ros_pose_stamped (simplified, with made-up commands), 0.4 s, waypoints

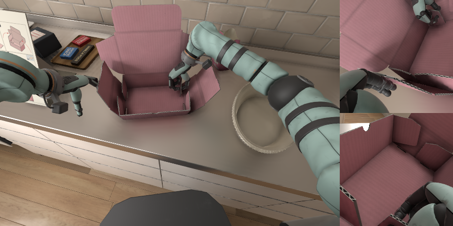R 528 -102 32, -22 -17 -96, 7 98 -19, 0, tips 16 29 90, 17 41 89, 6 38 53. L 445 187 114, 3 -1 -100, -88 47 -3, 81, tips 13 11 103, 18 -89 104, 3 -90 105. Base. Head -7 50. Camera 124 -8 485, 56 -8 -83, -12 -99 1
right_pose: {position: {x: 0.5283, y: -0.1024, z: 0.0322}, orientation: {x: -0.046, y: -0.989, z: 0.089, w: 0.107}}
right_gripper: {position: 0.0000}
right_thumb: {thumb_x: 0.0158, thumb_y: 0.0290, thumb_z: 0.0902}
right_index: {index_x: 0.0166, index_y: 0.0408, index_z: 0.0892}
right_middle: {middle_x: 0.0055, middle_y: 0.0383, middle_z: 0.0526}
left_pose: {position: {x: 0.4449, y: 0.1869, z: 0.1143}, orientation: {x: -0.513, y: 0.858, z: -0.012, w: 0.009}}
left_gripper: {position: 0.0806}
left_thumb: {thumb_x: 0.0129, thumb_y: 0.0109, thumb_z: 0.1031}
left_index: {index_x: 0.0179, index_y: -0.0891, index_z: 0.1042}
left_middle: {middle_x: 0.0034, middle_y: -0.0899, middle_z: 0.1052}
base: {forward: 0.0000, left: 0.0000, turn_left: 0.000}
head: {pan: -0.122, tilt: 0.867}

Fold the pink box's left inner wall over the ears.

right_pose: {position: {x: 0.5281, y: -0.1030, z: 0.0282}, orientation: {x: -0.046, y: -0.989, z: 0.091, w: 0.109}}
right_gripper: {position: 0.0006}
right_thumb: {thumb_x: 0.0166, thumb_y: 0.0459, thumb_z: 0.0806}
right_index: {index_x: 0.0195, index_y: 0.0282, index_z: 0.0799}
right_middle: {middle_x: 0.0055, middle_y: 0.0382, middle_z: 0.0526}
left_pose: {position: {x: 0.4393, y: 0.1360, z: 0.1006}, orientation: {x: -0.647, y: 0.757, z: -0.065, w: 0.061}}
left_thumb: {thumb_x: 0.0127, thumb_y: 0.0110, thumb_z: 0.1033}
left_middle: {middle_x: 0.0033, middle_y: -0.0905, middle_z: 0.1052}
base: {forward: 0.0000, left: 0.0001, turn_left: 0.000}
